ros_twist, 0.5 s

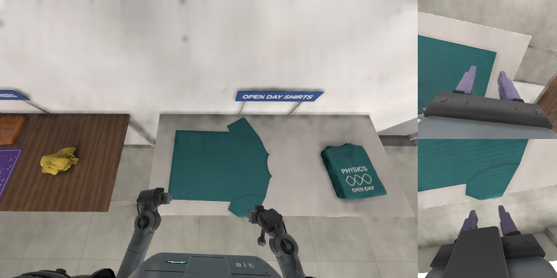R 134 -228 1004, 0 0 -100, 2 -100 0, 50. L 195 233 1003, 0 0 -100, -2 100 0, 50. Base. Head 2 69. Camera 216 2 1822, 36 1 -93, 3 -100 0

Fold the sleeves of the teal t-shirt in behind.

right_twist: {linear: {x: -0.001, y: 0.001, z: -0.090}, angular: {x: 0.00, y: 0.00, z: 0.00}}
right_gripper: {position: 0.050}
left_twist: {linear: {x: 0.000, y: 0.001, z: -0.092}, angular: {x: 0.00, y: 0.00, z: 0.00}}
left_gripper: {position: 0.050}
cmd_vel: {linear: {x: 0.000, y: 0.000}, angular: {z: 0.000}}
head: {pan: 0.00, tilt: 0.00}
